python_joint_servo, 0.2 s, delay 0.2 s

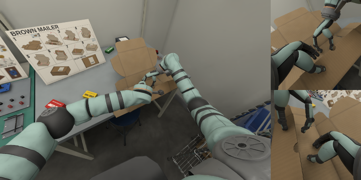R joints 43 42 0 75 118 -120 3, 531 -308 819, -30 15 -94, 57 82 -5, 31, tips 13 18 104, 18 61 105, 4 62 105. L joints 84 -2 -71 77 45 -84 125, 476 -255 848, 9 -40 -91, -99 9 -14, 32, tips 13 -14 105, 18 -59 106, 4 -59 105. Torso joints 183. Base. Head -22 40. Camera 170 -34 1296, 57 -29 -77, -37 -93 7
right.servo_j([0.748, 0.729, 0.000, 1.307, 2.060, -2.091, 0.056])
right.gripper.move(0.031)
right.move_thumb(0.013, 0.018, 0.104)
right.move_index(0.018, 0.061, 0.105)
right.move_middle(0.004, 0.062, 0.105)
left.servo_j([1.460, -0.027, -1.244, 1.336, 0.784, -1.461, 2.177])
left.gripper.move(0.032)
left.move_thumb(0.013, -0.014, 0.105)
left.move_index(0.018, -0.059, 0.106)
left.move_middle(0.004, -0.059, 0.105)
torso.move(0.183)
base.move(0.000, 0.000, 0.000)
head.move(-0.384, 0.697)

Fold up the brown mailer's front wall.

right.servo_j([0.750, 0.719, -0.009, 1.291, 2.047, -2.092, 0.051])
right.gripper.move(0.041)
right.move_index(0.017, 0.061, 0.105)
right.move_middle(0.001, 0.082, 0.109)
left.servo_j([1.329, 0.030, -1.225, 1.646, 0.782, -1.795, 2.509])
left.gripper.move(0.024)
left.move_thumb(0.004, -0.023, 0.103)
left.move_middle(0.004, -0.058, 0.105)
